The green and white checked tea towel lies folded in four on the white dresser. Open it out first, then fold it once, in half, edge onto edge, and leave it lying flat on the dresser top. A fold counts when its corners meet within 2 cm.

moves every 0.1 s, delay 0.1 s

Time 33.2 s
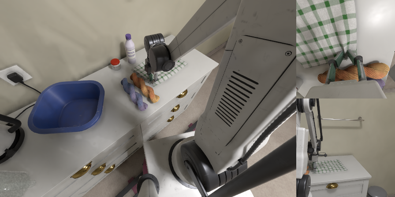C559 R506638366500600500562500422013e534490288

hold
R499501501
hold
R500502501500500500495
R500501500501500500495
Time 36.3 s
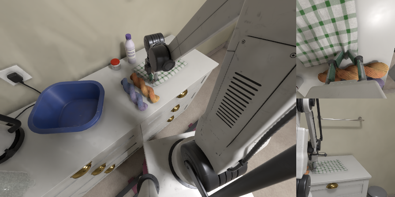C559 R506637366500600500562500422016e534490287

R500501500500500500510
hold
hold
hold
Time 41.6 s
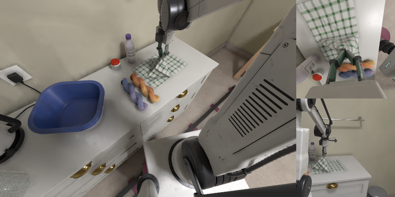C559 R521605386500600500562500422003e542487276

R557461545
R559468547
R561474549
R563481550
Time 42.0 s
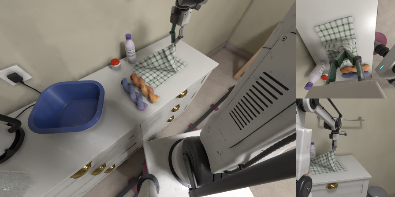C559 R539592400500600500562500422003e544488281

R564488550
R564495550
R564502551
R563510550
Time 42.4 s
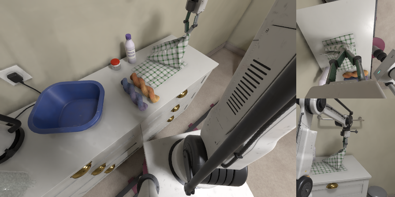C559 R558587415500600499562500422003e549491293

R563517550
R561525548
R559531547
R557538545
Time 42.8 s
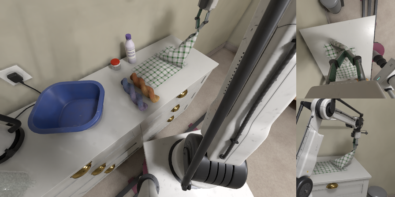C559 R578591431500600499562500422003e556499310

R555543543
R552549541
R548553539
R545558536
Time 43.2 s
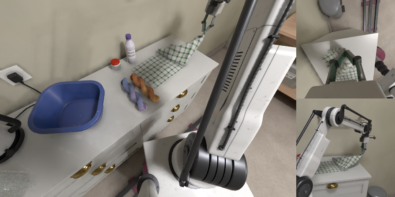C559 R595604445500600499562500422003e564511325

R541562533
R536567528
R531570524
R522572518
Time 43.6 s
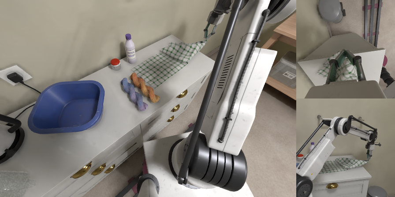C559 R609623455500600500562500422003e572527339

R515570511
R508560506
R504546503
R502528501
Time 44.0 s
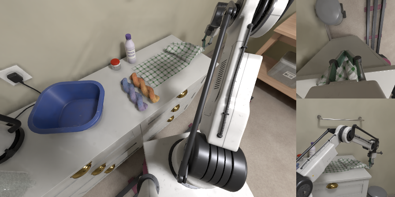C559 R615645460500600500562500422003e577541347

hold
R500505500
hold
hold
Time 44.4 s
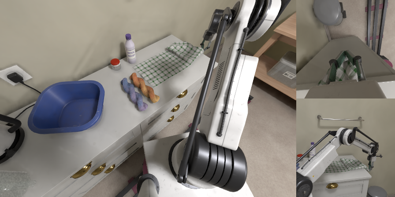C559 R615652460500600500562500422003e577544349

hold
R501500501500500500521
R501499501500500500540
R502496501500500500540
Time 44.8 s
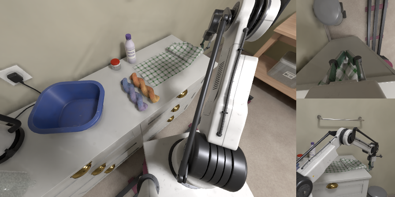C559 R615652461500600500562500422008e577544349

R502491501
R502483501
R502474502
R502460502
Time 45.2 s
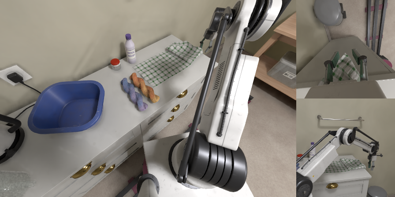C559 R616649461500600500562500422045e577544349

R503447502
R502437502
R498435499500500500508
R482445489
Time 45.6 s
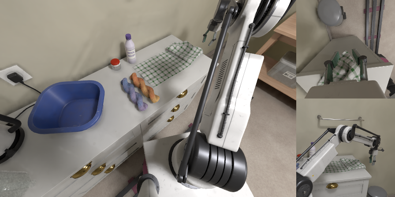C559 R617632462500600500562500422045e577539346

R464459477500500500517
R447475466
R437487459500500500511
R433494455
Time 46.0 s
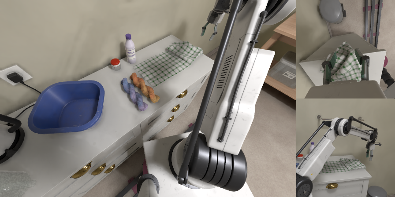C559 R606620455500600500562500422065e571527339

R431497454500500500511
R430499454
R430501453499500501511
R430504453499500501500
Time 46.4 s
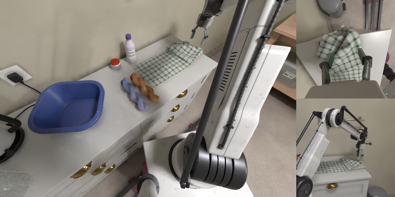C559 R584619441501600501562500422082e561512327

R431507453499500501509
R431509453
R431511454499500500509
R432512454
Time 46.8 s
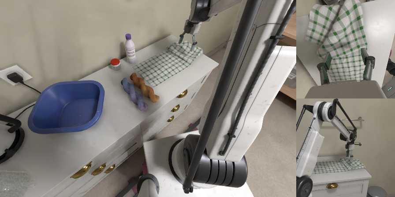C559 R562621426500600501562500422097e552503316

R432513454499500500509
R432513453
R432512453500500501509
R432512453
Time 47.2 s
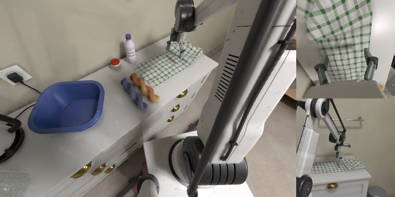C559 R541625412501600500562500422112e545498308

R433512454500500501507
R436512456
R441511460499500501503
R453509467
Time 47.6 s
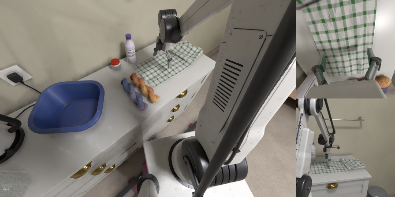C559 R520628398501600501562500422125e538494300

R465507476
R479504485
R489502493
hold
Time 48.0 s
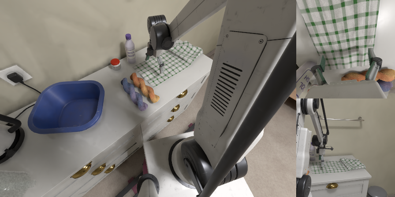C559 R510630390500600500562500422126e534493297

hold
hold
hold
R500507500
R500514500
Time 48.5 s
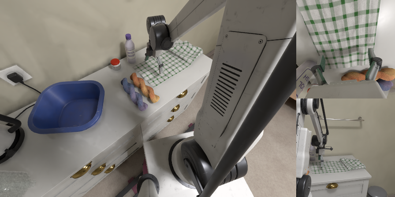C559 R508631390500600500562500422126e534493297

R500521500
R500524500
R500524500
R500522500
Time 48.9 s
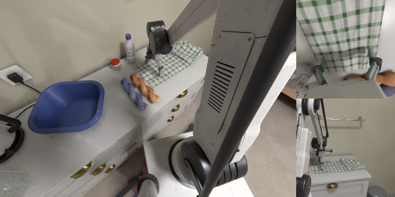C559 R508637390500600500562500422126e533495301

R500515500
hold
hold
hold
